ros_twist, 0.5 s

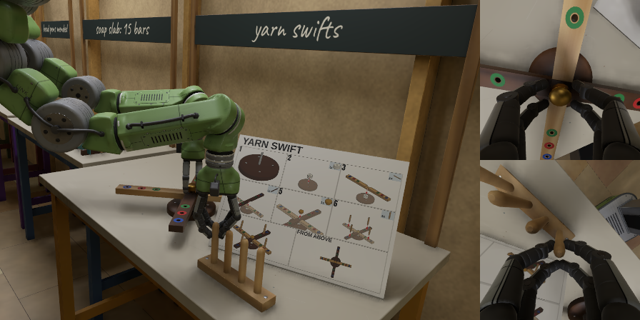R 418 -359 94, 0 0 -100, -84 55 0, 9, tips 18 -13 146, 18 12 146, -18 4 146, -18 -5 145. L 503 -54 80, 1 0 -100, -44 -90 0, 36, tips 18 26 147, 18 -26 146, -18 -26 147, -18 26 146. Base. Camera 43 -1011 470, 53 81 -27, 85 -53 7

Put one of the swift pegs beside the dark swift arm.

right_twist: {linear: {x: 0.003, y: 0.015, z: 0.068}, angular: {x: 0.01, y: -0.01, z: 0.02}}
right_gripper: {position: 0.000}
right_thumb: {thumb_x: 0.000, thumb_y: 0.000, thumb_z: 0.000}
right_index: {index_x: 0.000, index_y: 0.000, index_z: 0.000}
right_middle: {middle_x: 0.000, middle_y: 0.000, middle_z: 0.000}
right_ring: {ring_x: 0.000, ring_y: 0.000, ring_z: 0.000}
left_twist: {linear: {x: -0.001, y: 0.011, z: 0.063}, angular: {x: 0.00, y: 0.00, z: 0.00}}
left_gripper: {position: 0.034}
left_thumb: {thumb_x: 0.000, thumb_y: -0.002, thumb_z: 0.000}
left_index: {index_x: 0.000, index_y: 0.000, index_z: 0.000}
left_middle: {middle_x: 0.000, middle_y: 0.003, middle_z: 0.000}
left_ring: {ring_x: 0.000, ring_y: 0.000, ring_z: 0.000}
cmd_vel: {linear: {x: 0.000, y: 0.000}, angular: {z: 0.000}}
